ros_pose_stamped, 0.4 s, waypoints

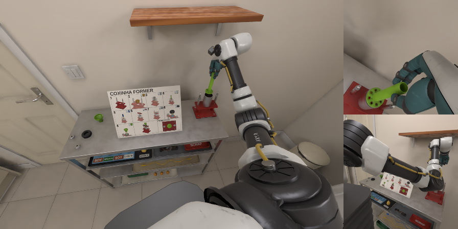R 524 -544 321, 0 1 -100, 95 -32 0, 12, tips 14 30 124, 23 57 125, 5 58 125, -10 43 56, -22 42 51. Base. Head -27 48. Camera 63 -42 698, 59 -30 -75, -45 -89 0
pose: {position: {x: 0.5241, y: -0.5440, z: 0.3210}, orientation: {x: -0.813, y: -0.582, z: -0.003, w: 0.003}}
gripper: {position: 0.0123}
thumb: {thumb_x: 0.0139, thumb_y: 0.0301, thumb_z: 0.1242}
index: {index_x: 0.0231, index_y: 0.0572, index_z: 0.1252}
middle: {middle_x: 0.0055, middle_y: 0.0576, middle_z: 0.1251}
ring: {ring_x: -0.0104, ring_y: 0.0427, ring_z: 0.0560}
little: {little_x: -0.0219, little_y: 0.0421, little_z: 0.0509}
base: {forward: 0.0000, left: 0.0000, turn_left: 0.000}
head: {pan: -0.471, tilt: 0.838}

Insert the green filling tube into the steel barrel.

pose: {position: {x: 0.5302, y: -0.5538, z: 0.2954}, orientation: {x: -0.813, y: -0.582, z: -0.002, w: -0.001}}
gripper: {position: 0.0001}
thumb: {thumb_x: 0.0165, thumb_y: 0.0492, thumb_z: 0.1182}
index: {index_x: 0.0208, index_y: 0.0437, index_z: 0.1195}
middle: {middle_x: 0.0055, middle_y: 0.0505, middle_z: 0.1221}
ring: {ring_x: -0.0106, ring_y: 0.0430, ring_z: 0.0560}
little: {little_x: -0.0212, little_y: 0.0413, little_z: 0.0516}
base: {forward: 0.0000, left: 0.0001, turn_left: 0.000}
